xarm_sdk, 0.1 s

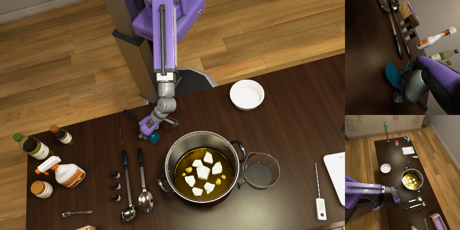R 192 -481 16, -29 4 -96, -28 -96 4, 44, tips 14 14 122, 24 75 123, 6 72 123, -8 31 78, -18 32 70. Camera 766 -802 1328, -35 31 -88, 83 54 -14
arm.set_servo_cartesian([192.0, -480.9, 16.3, 177.3, 16.8, -16.9])
arm.set_gripper_position(405)
arm.move_thumb(13.6, 14.3, 121.9)
arm.move_index(23.6, 74.8, 123.0)
arm.move_middle(6.3, 72.5, 122.6)
arm.move_ring(-8.2, 31.0, 78.1)
arm.move_little(-18.2, 32.2, 70.3)

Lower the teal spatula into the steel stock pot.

arm.set_servo_cartesian([191.1, -481.1, 14.1, 176.8, 16.9, -16.9])
arm.set_gripper_position(240)
arm.move_thumb(14.7, 18.8, 121.8)
arm.move_index(23.6, 69.8, 123.0)
arm.move_middle(6.3, 68.5, 122.6)
arm.move_ring(-8.2, 31.0, 77.7)
arm.move_little(-17.9, 32.4, 70.7)
